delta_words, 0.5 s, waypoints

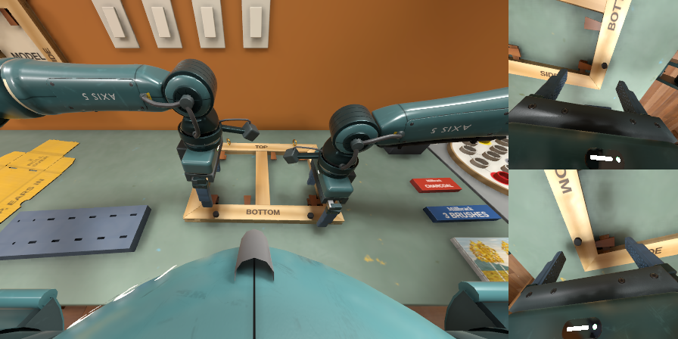R 156 363 233, 0 100 1, 2 -1 100, 110. L -96 304 240, -6 100 0, -2 0 -100, 90. Base. Head 0 47. Camera 1218, 0 73 68, 100 0 0

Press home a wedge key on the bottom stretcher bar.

R right 5 down 31 away 1 tipnear 1 L tipaway 0 B500500500
